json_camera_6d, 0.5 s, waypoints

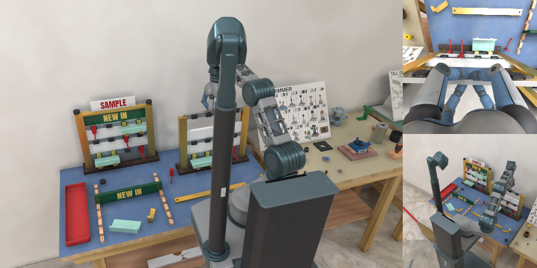R 64 -107 1576, -2 83 55, -91 -24 34, 20, tips 0 -16 152, 13 0 151, 0 23 155, -22 0 155. Base. Camera 1096, 2 -83 -55
{"arm": {"position": [0.064, -0.107, 1.576], "rotation": [-0.414, 0.495, -0.764, -0.910, -0.241, 0.337], "gripper": 0.020, "thumb": [0.000, -0.016, 0.152], "index": [0.013, 0.000, 0.151], "middle": [0.000, 0.023, 0.155], "ring": [-0.022, 0.000, 0.155]}, "base": [0.000, 0.000, 0.000]}

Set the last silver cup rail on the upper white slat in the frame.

{"arm": {"position": [0.064, -0.092, 1.586], "rotation": [-0.413, 0.496, -0.764, -0.911, -0.241, 0.336], "gripper": 0.004, "thumb": [-0.001, -0.006, 0.147], "index": [-0.010, 0.002, 0.133], "middle": [-0.003, -0.011, 0.132], "ring": [0.012, 0.003, 0.131]}, "base": [0.000, 0.000, 0.000]}
